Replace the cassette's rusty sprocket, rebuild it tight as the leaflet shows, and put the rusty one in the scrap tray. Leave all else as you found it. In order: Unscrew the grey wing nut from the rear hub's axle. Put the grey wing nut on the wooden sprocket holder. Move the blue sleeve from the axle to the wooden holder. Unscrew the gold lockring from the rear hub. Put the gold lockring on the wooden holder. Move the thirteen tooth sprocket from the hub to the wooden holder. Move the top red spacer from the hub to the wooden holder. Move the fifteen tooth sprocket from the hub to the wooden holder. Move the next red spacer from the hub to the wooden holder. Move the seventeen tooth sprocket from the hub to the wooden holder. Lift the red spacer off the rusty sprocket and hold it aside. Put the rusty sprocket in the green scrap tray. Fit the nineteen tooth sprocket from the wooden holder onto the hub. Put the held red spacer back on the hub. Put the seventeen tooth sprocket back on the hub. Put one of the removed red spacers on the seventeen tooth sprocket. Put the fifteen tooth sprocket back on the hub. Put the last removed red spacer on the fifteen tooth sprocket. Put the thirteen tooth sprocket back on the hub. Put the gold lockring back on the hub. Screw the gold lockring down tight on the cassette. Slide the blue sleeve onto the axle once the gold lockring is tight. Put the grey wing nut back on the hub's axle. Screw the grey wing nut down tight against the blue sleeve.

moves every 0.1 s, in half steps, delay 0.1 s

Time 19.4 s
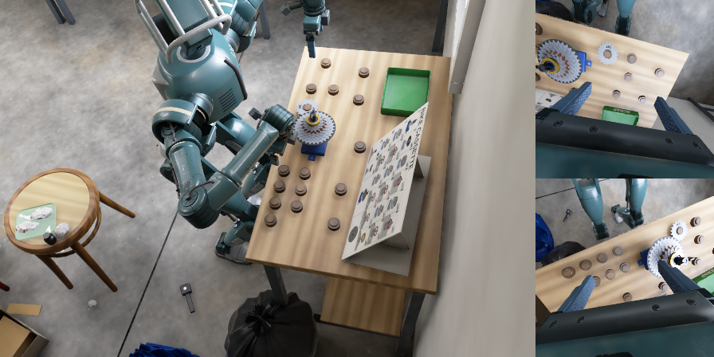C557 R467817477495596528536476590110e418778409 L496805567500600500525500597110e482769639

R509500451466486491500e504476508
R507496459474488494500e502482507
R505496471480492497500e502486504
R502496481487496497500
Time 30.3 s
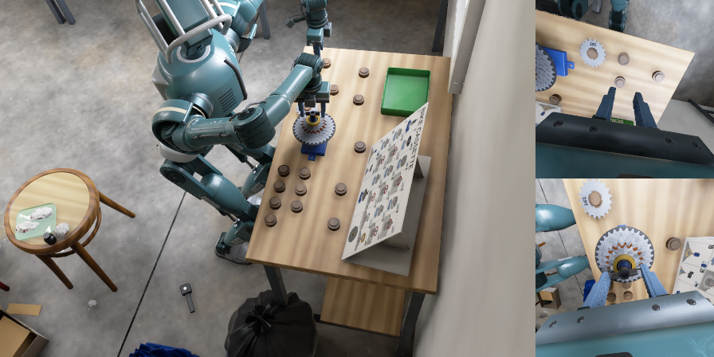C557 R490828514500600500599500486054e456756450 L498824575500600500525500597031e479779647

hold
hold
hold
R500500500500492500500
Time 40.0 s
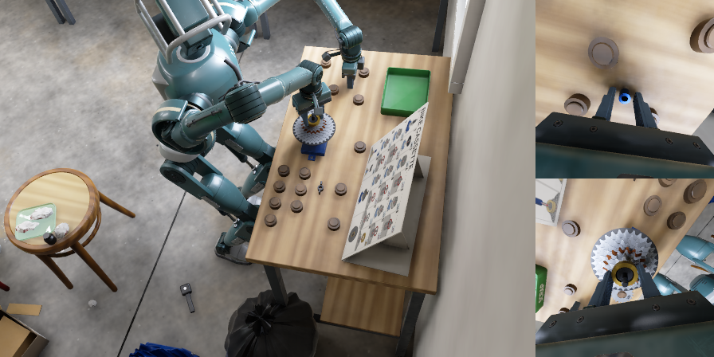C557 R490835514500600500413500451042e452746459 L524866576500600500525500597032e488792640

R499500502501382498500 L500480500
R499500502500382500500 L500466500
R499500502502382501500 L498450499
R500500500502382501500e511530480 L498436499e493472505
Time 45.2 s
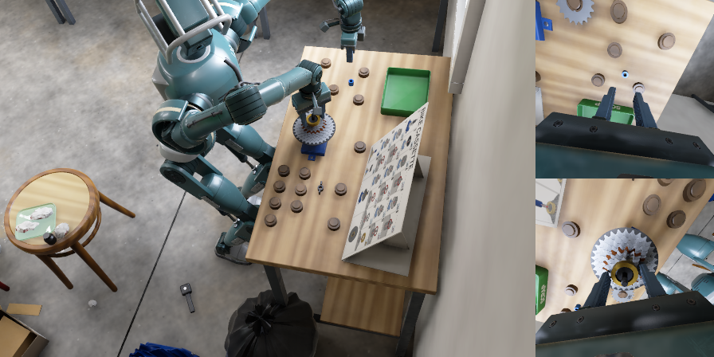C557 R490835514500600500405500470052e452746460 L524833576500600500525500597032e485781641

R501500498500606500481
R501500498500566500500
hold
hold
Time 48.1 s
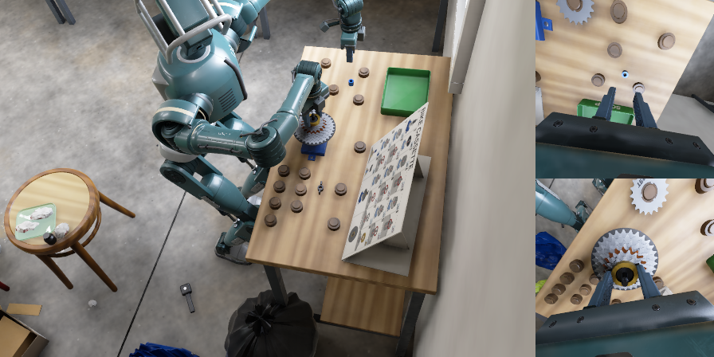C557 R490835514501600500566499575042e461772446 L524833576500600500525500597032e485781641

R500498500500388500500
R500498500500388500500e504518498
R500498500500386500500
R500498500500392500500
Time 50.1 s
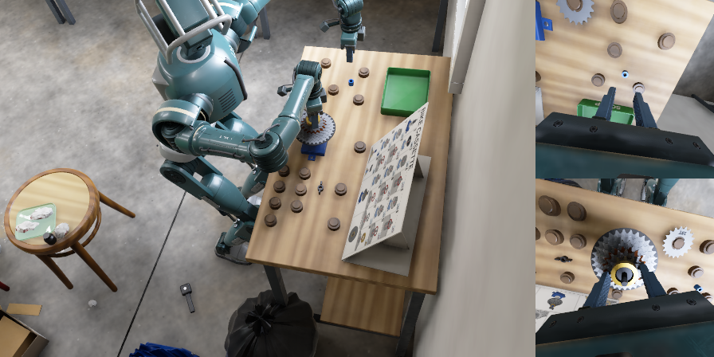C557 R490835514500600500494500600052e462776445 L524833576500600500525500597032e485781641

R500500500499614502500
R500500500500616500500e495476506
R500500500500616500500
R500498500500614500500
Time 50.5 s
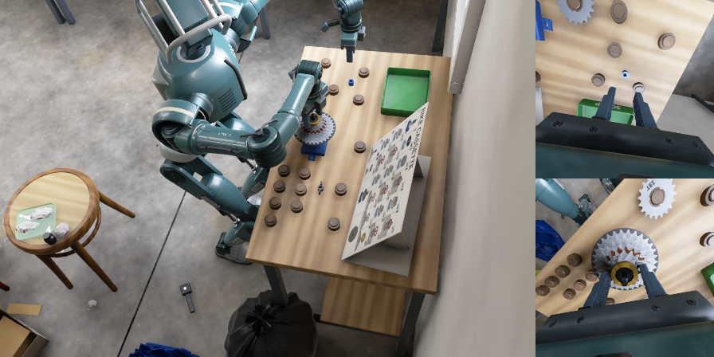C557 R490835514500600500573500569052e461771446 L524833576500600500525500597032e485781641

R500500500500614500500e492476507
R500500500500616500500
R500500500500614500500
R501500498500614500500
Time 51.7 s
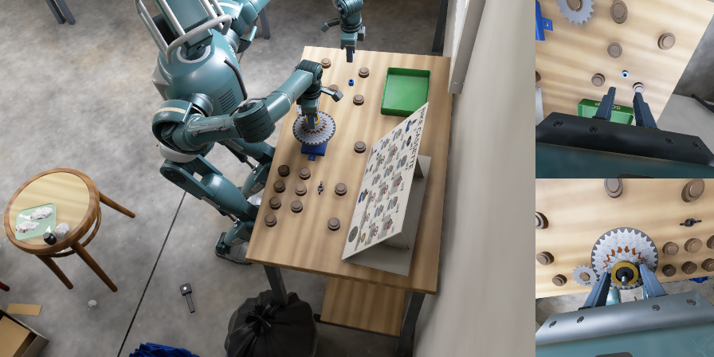C557 R491835514500600500472500404052e455754453 L524833576500600500525500597032e485782641

R500500500500614500500
R500498500500616500500
R500500500499616502500
R500500500499614502500
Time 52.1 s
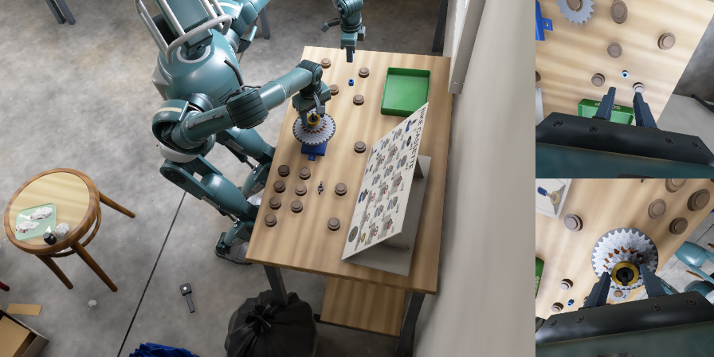C557 R490835514500600501409501459052e452747459 L524833576500600500525500597032e485782641

R500500500498606499481
R500498500498566499500
R500498500500524500500
hold
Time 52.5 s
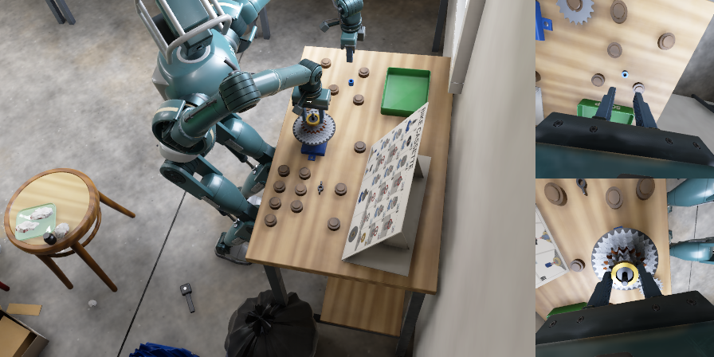C557 R490835514500600500404501529044e449741466 L524833577500600500525500597032e485782641

hold
hold
R500500500500452500500
R500500500500404500500
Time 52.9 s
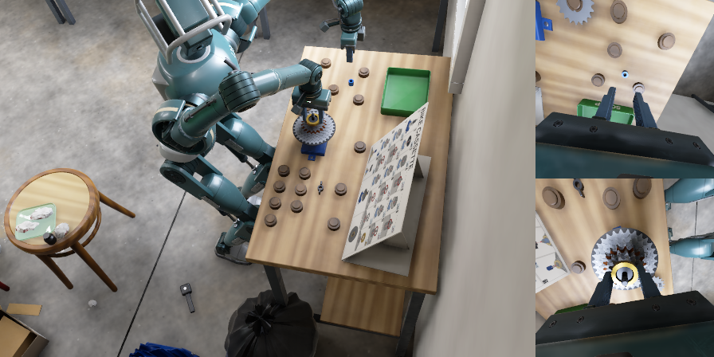C557 R490835514500600500404500527042e449741466 L524833577500600500525500597032e485782641

R500500500502388501500
R500500500502388501500e516530470
R500500500500388500500
R500500500500386500500
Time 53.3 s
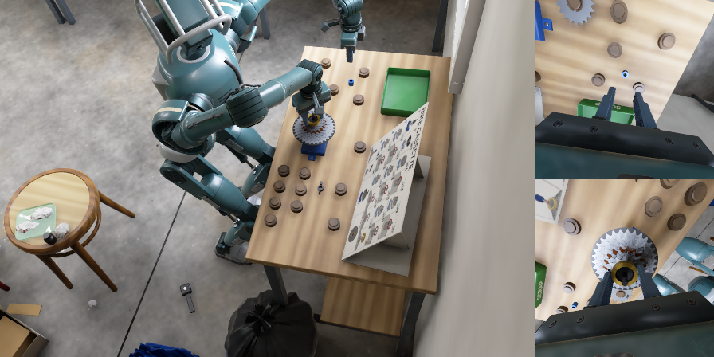C557 R490834514500600500422500437042e453748457 L524833576500600500525500597032e485781641

R500500500500386500500
R500500500500388500500
R500500500502388501500
R500500500502386501500e511528483
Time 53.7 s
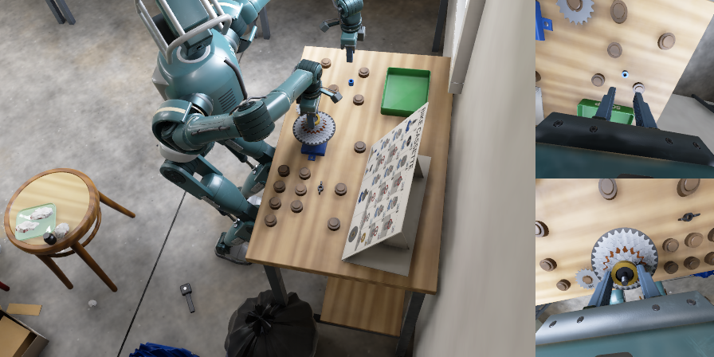C557 R490834514500600500485500401042e456754453 L524833577500600500525500597032e485782641

R500500500500386500500
R500500500502388501500
R500500500502388501500
R500500500502388501500
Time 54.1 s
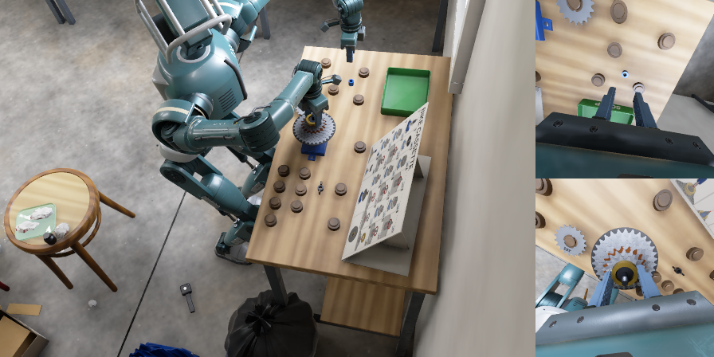C557 R490834514500600499565499424042e458761450 L524833576500600500525500597032e485781641

R500500500502388501500e506524489
R500500500502386501500
R500500500502386501500
R500500500502386501500
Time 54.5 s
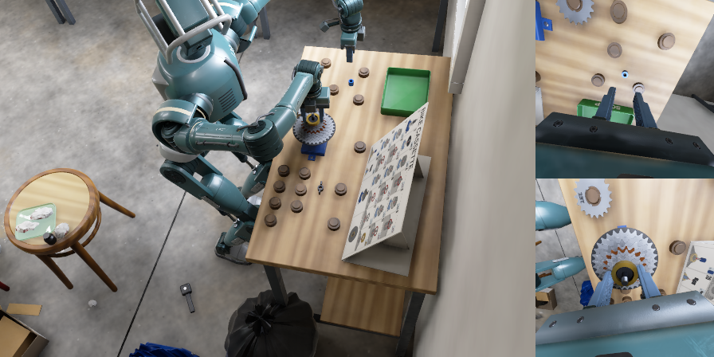C557 R490834514501600500600499499042e460766447 L524833577500600500525500597032e485782641

R500500500502388501500e505518497
R500500500500388500500
R500500500500386500500
R500500500500386500500
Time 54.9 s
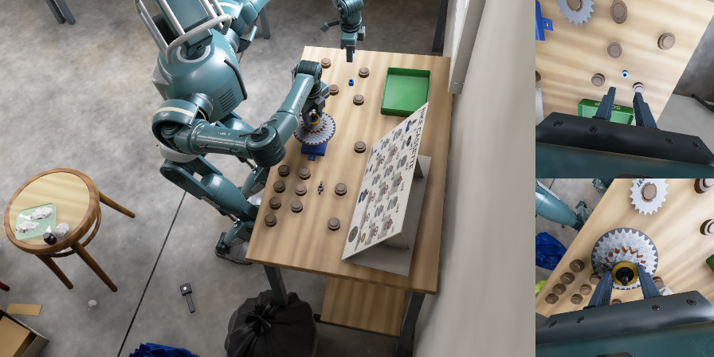C557 R491834514501600500566499575042e461771446 L524833577500600500525500597032e485781641

R500500500500388500500
R500500500500386500500e504514501
R500500500500386500500
R500500500500394500500
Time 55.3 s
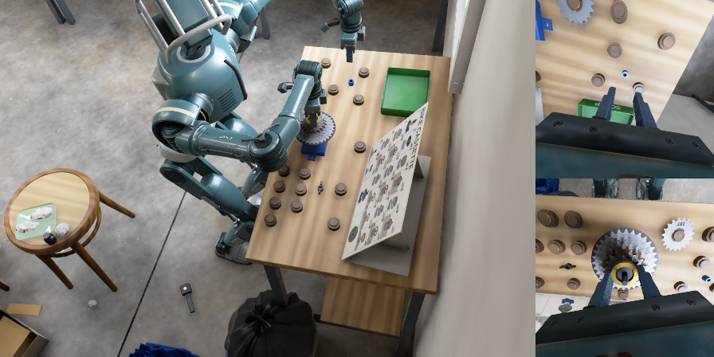C557 R491834514500600500487500599042e462776445 L524833576500600500525500597032e485782641

R500500500500424500500
R500500500500456500515
R500500500500482500510
hold
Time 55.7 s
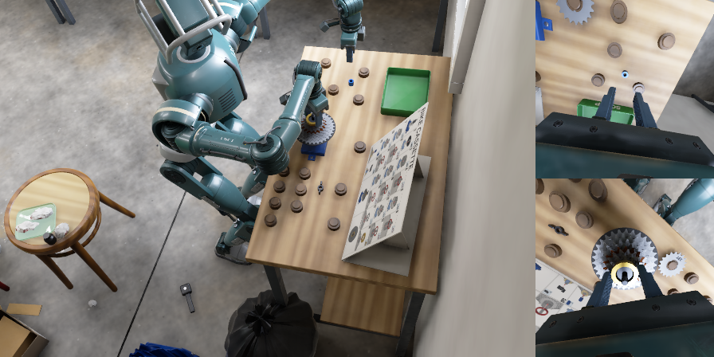C557 R491834514500600500441500581052e463779444 L524833576500600500525500597032e485782641

hold
R499500502500508500500
R499500502500544500500
R500500500500582500500e498482503
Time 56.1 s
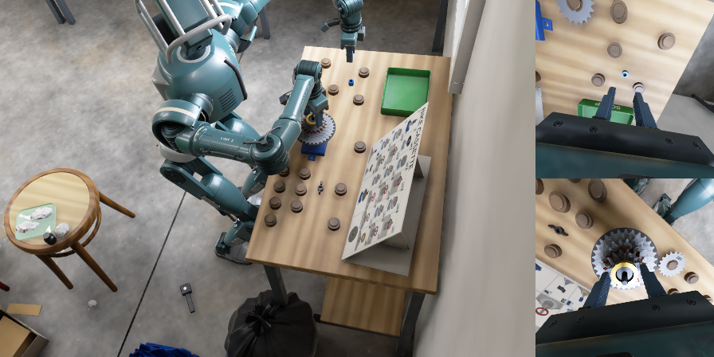C557 R490834514500600500446500584052e463779444 L524833576500600500525500597032e485782641

R500500500500600500500
R500498500500602500500
R500500500499604502500
R500500500500604500500e495480503
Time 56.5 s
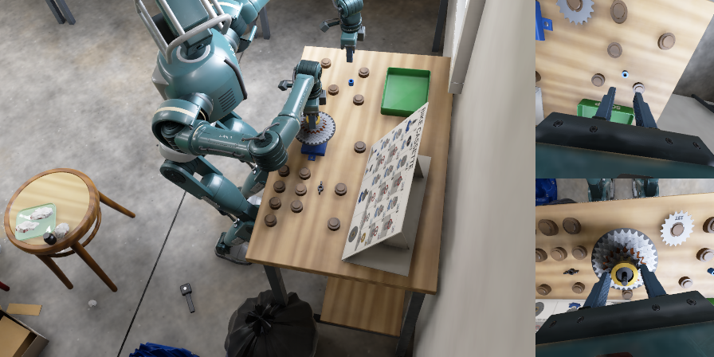C557 R490834514500600500517500598052e462775445 L524833576500600500525500597032e485781641

R500500500500604500500
R500500500500604500500
R500500500500604500500
R500500500500604500500e493476505
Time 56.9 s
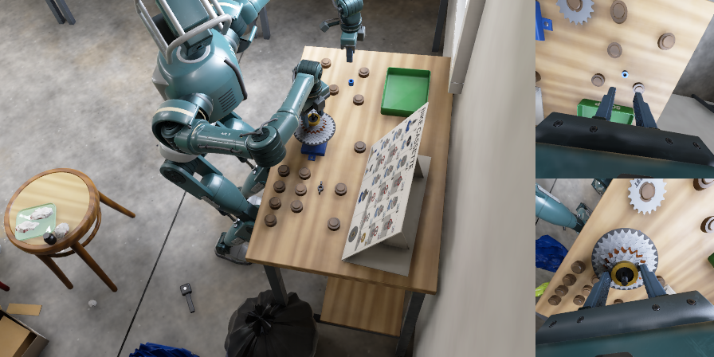C557 R490834514500600500582500557052e461772446 L524833577500600500525500597032e485781641

R500498500500604500500
R500498500500604500500
R500500500500604500500
R500500500498604499500e493474509
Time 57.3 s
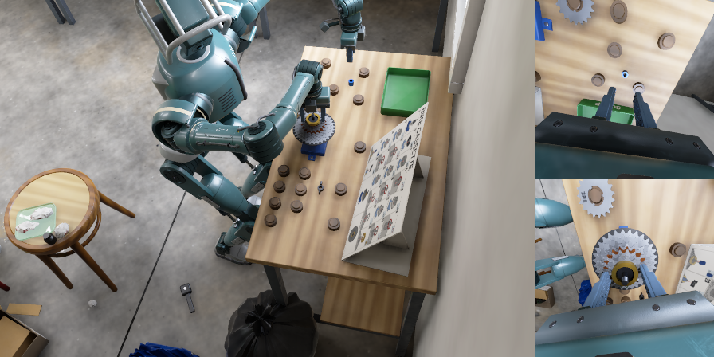C557 R490834514500600500598500482052e460767447 L524833576500600500525500597032e485781641

R500500500498602499500
R500500500500596500481
R500500500500560500500
R500500500500520500500
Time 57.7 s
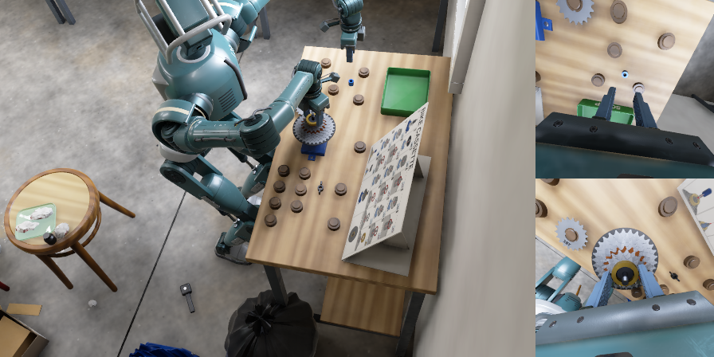C557 R491834514500600500560500420044e458761449 L524833576500600500525500597032e485781641

hold
R500500500500500500500
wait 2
R500500500500452500500e502508497
R500500500500404500500
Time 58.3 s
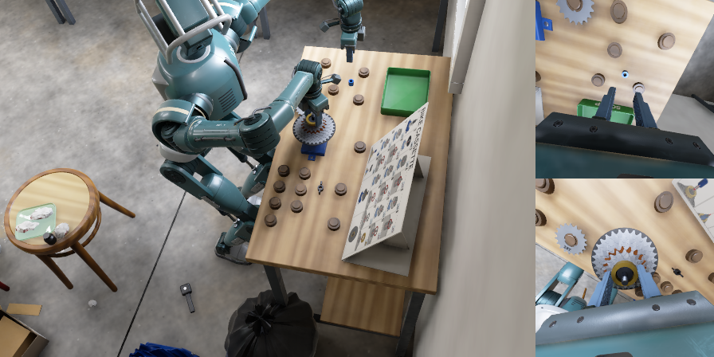C557 R491834514500600500562500422043e458761449 L524833576500600500525500597032e485781641

R500500500502386501500
R500500500502386501500e507524491
R500500500500384500500
R500500500500384500500
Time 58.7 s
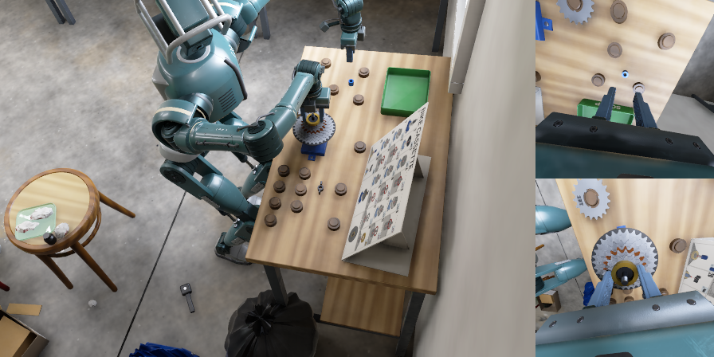C557 R490834514500600500600500496043e460766447 L524833576500600500525500597032e485781641

R500500500502386501500
R500500500502386501500e505520497
R500500500500386500500
R500500500500384500500
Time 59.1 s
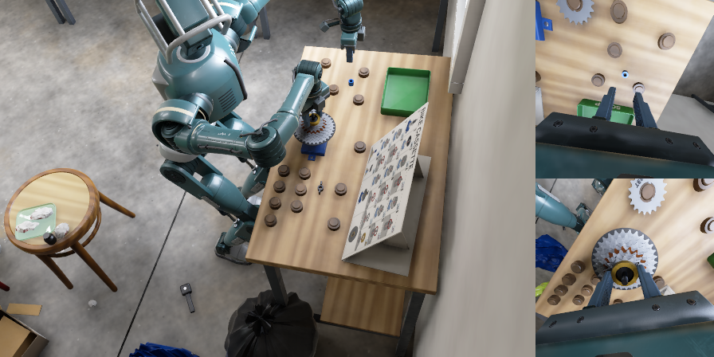C557 R490834514500600500560500580043e461772445 L524833577500600500525500597032e485781641

R500500500500384500500
R500500500500384500500e504514501
R500500500500384500500
R500500500500392500500
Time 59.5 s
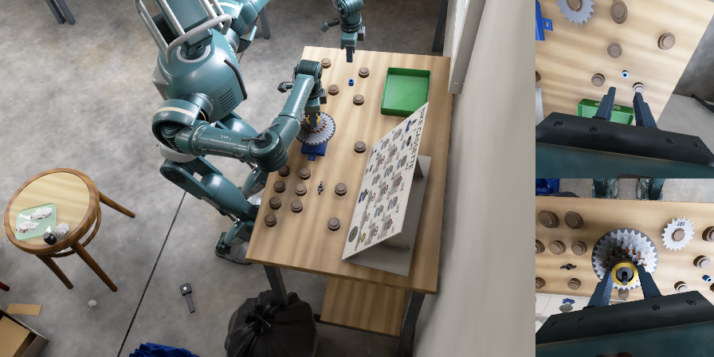C557 R490834514500600500487500599043e462776445 L524833577500600500525500597032e485781641

R500500500500422500500
R500498500500458500500
R499496502500482500500
R500496500
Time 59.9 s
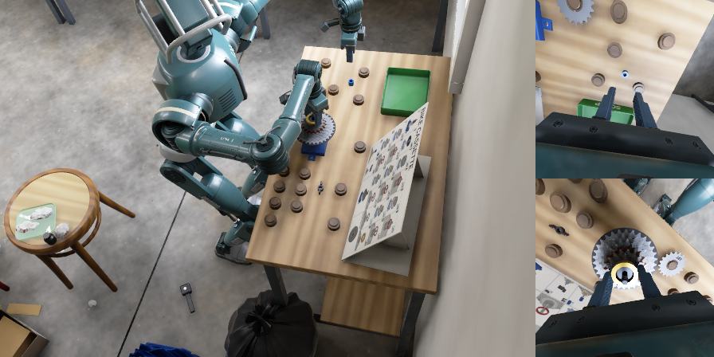C557 R490834514500600500442500581043e463778445 L524833577500600500525500597032e485781641

R500496500
hold
hold
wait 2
R500482500500512500500 L491494483500500500530
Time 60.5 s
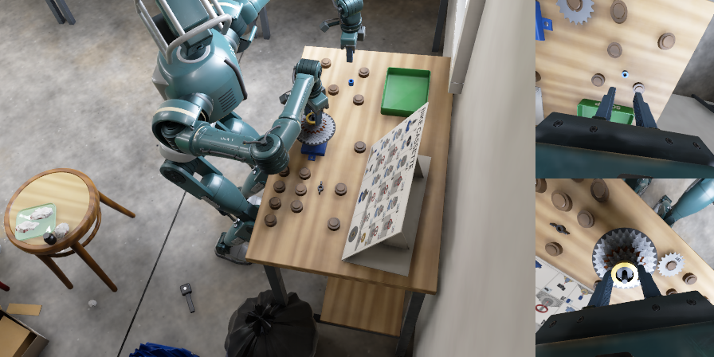C557 R490833514500600500441500581043e463778445 L524833576500600500525500597032e485781641

R500462500500524500500 L480488461
R501454493500530500500 L466482440e519478469
R499458482500530500500 L457478425e524470457
R499470450500528500500 L455478416
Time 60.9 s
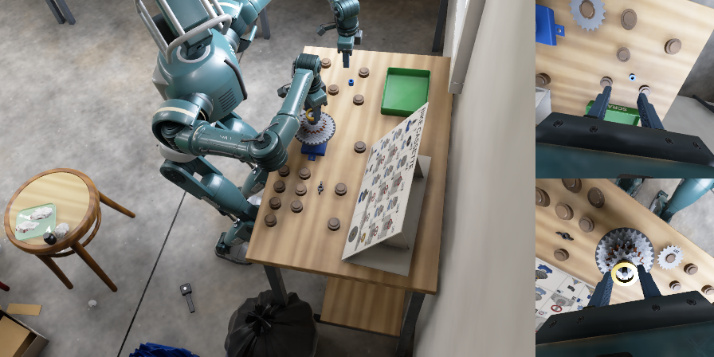C557 R490827514500600500453500588043e462775445 L520831569500600500525500597050e488779637

R496484418500528500500e456494437 L453478414
R497502398502530501500e444502425 L452478413
R495516391499530502500 L452480413
R495528391499528502500 L452482413
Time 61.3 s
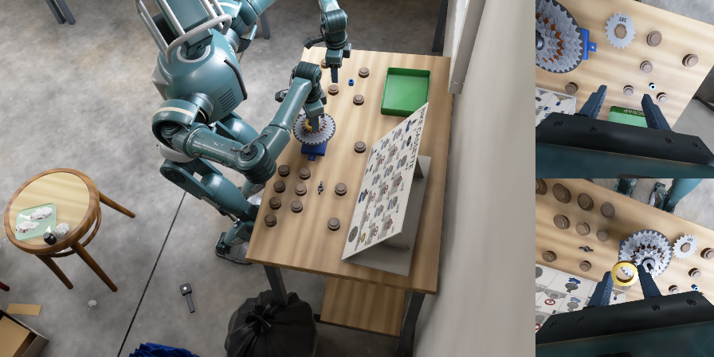C557 R490823498501600501474500597043e453773433 L510826551500600501525499597062e494773624

R495534394500528500500 L452482413e517474424
R495542397500528500500 L452486413e512474420
R497548398500530500500 L452490413e509478418
R496556402499530502500 L457498420e507486421
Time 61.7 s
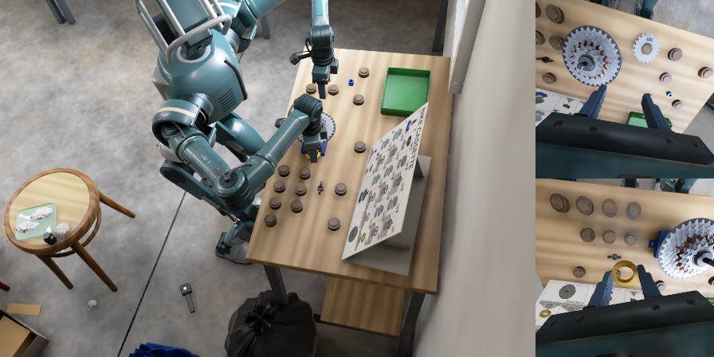C557 R489830475500600501496499600043e439779418 L499822532500600501525499597062e498767607

R496564408497528500500 L462506429e503492431
R498574419498528499500 L471520449
R496582431500526500500 L482530468
R499582450500516500500 L494544485
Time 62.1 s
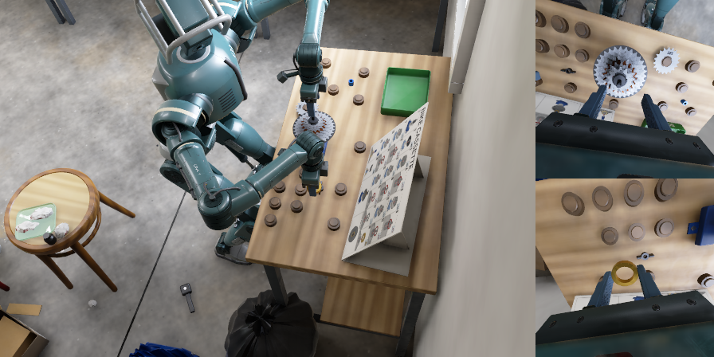C557 R488844454500600500518500598043e427787410 L490824517500600501525499597062e499765591

R499576469498506499500 L500552497
R498558486 L500544500
R498536496e500504500 L500530500
R500516500e506500502 L499516502
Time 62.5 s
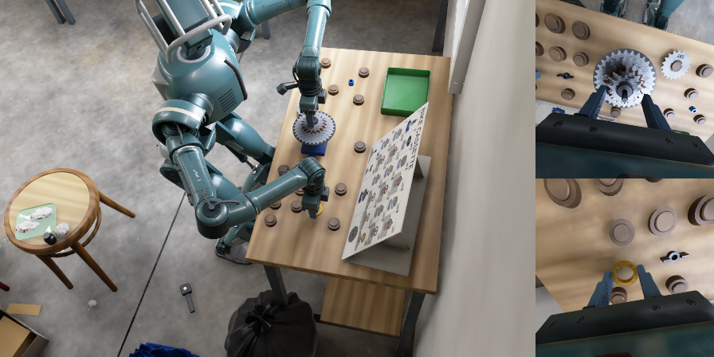C557 R487861447500600500525500597043e424794409 L489834515500600500525500597062e500770589

R502504501e500500500
hold
hold
hold
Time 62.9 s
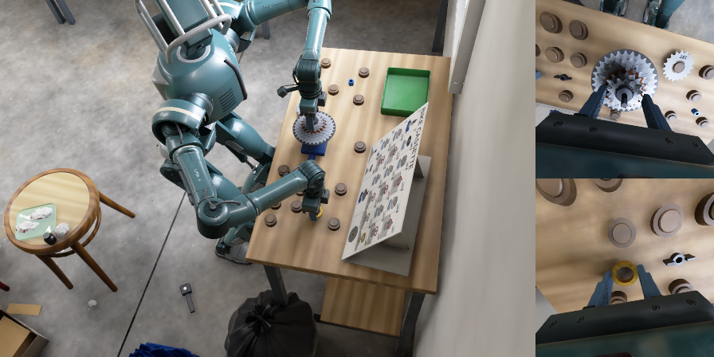C557 R487863447500600500525500597043e424793409 L489836515500600500525500597062e501771589

hold
R500506500 L501504498
R500512500 L501510498
R500512500 L500512500
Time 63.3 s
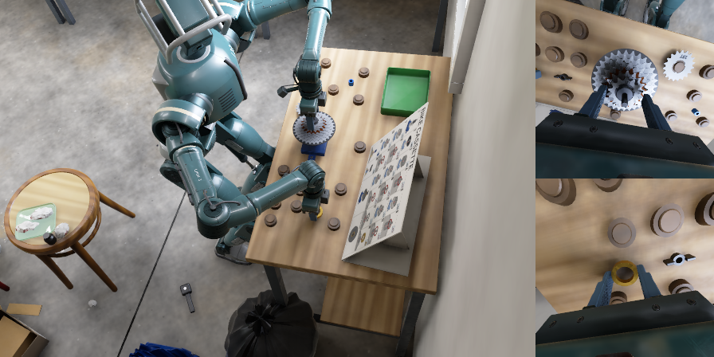C557 R487864447500600500525500597043e424794409 L489836515500600500525500597062e501771588

R500508500 L500510500
R500506500
R500504500500500500514 L500502500500500500487
R500500500500500500509
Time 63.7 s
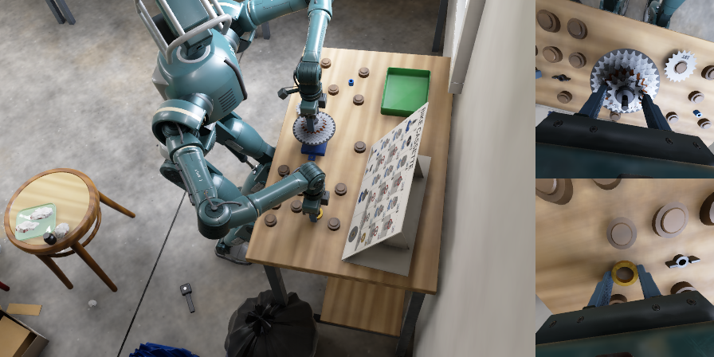C557 R487865447500600500525500597043e425794409 L489838515500600500525500597056e501772588

hold
hold
R500496500 L500498500
R502474501 L500484500
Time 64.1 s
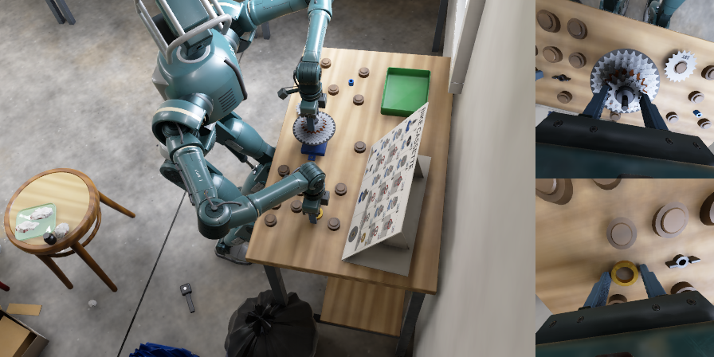C557 R487865447500600500525500597052e425794409 L489838515500600500525500597055e501772588

R501448506 L500464500500500500490
R500424526 L499450502
R503412548 L499444504e490470510
R505412568 L505452519e490472523
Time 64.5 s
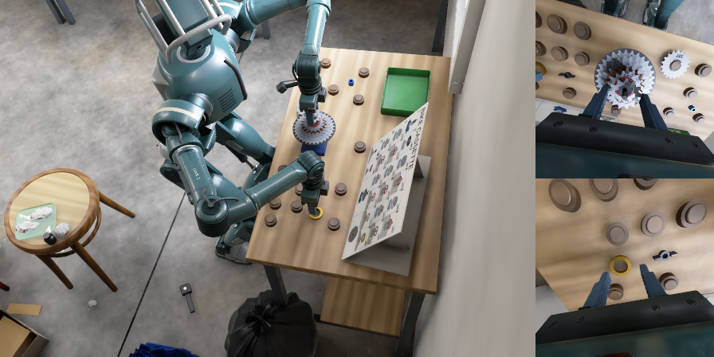C557 R488853450501600500525500597052e425791409 L489830515500600500525500597055e500769589

R504420582 L513466536
R503428589 L521492560
R504432592e555456541 L528516581
R504438598 L530534590
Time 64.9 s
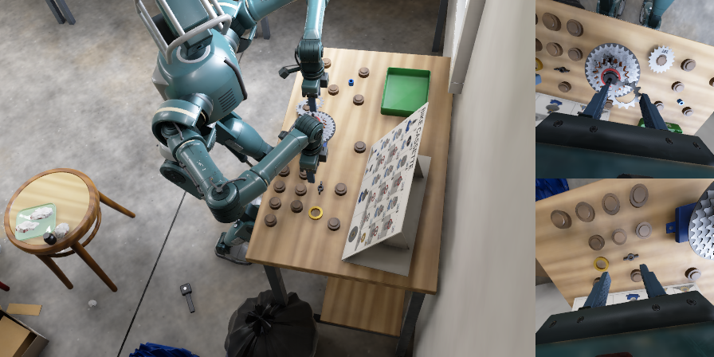C557 R488835468500600500525500597052e434783414 L493825525500600500525500597055e499766597

R504444601 L530544590500500500500
R505450603 L530552588
R505456606 L530558588e479534581
R505468606 L530562585
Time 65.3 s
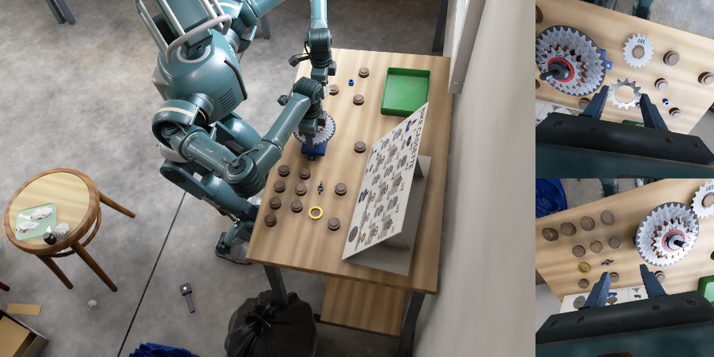C557 R490822494500600500525500597052e450772430 L500837547500600500525500597055e496776622

R505480603e549472577 L528562581
R504502585 L527564578
R502526562 L524566575
R501550534 L521562560
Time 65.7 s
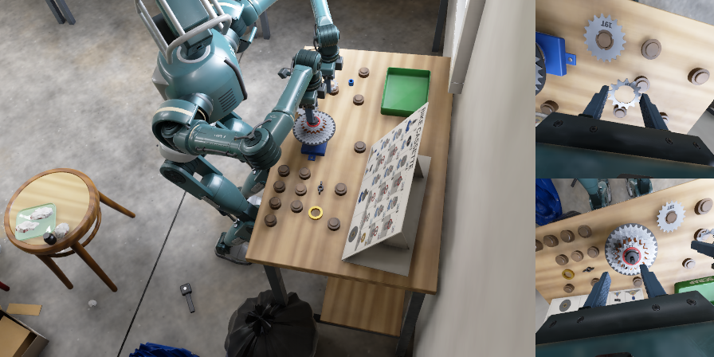C557 R490821511500600500525500597052e458769442 L506849562500600500525501597055e491782634

R500564513 L515556545
R500558500 L509542525
R500540500 L504530508
R500518500 L502514501
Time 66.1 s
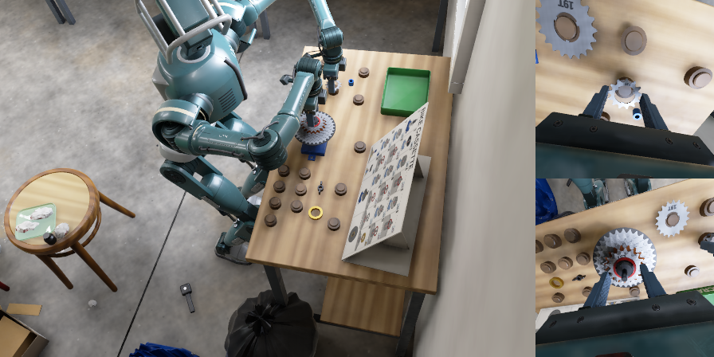C557 R491833514500600500525500597052e462774445 L508860570500600500525500597055e486789641

L500504500
R500500500 Le500494500
hold
hold
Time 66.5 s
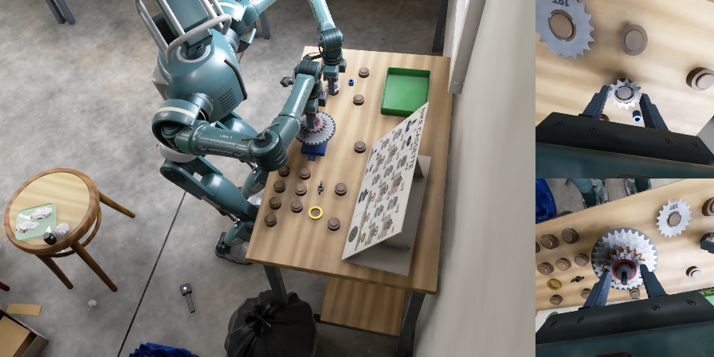C557 R491834514500600500525500597052e462775445 L508861570500600500525500597055e487789641

hold
R498506499 L500506500
R498512499 L498514499
R500512500 L498514499
R502508501 L498510499
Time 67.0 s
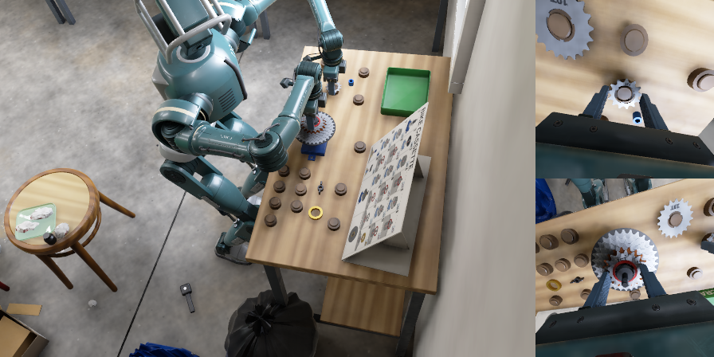C557 R490836514500600500525500597052e462776445 L508862570500600500525500597055e487789640

R500504500 L500506500
R501504498500500500483 L500504500500500500515
R501502498 L500504500500500500508
hold
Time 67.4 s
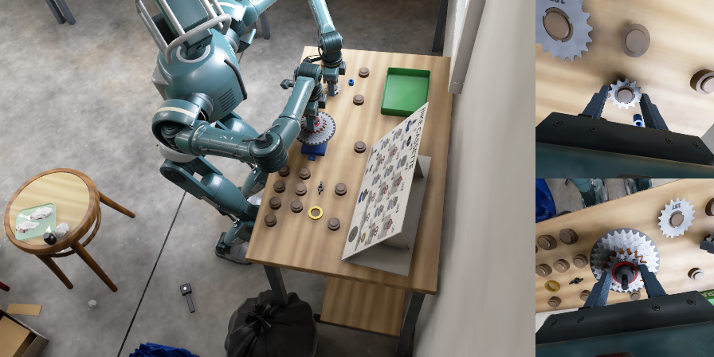C557 R490837514500600500525500597048e462777445 L508864570500600500525500597060e487790640

hold
R500498500 L500496500
R500480500 L498474493
R500458500500500500490 L494448482
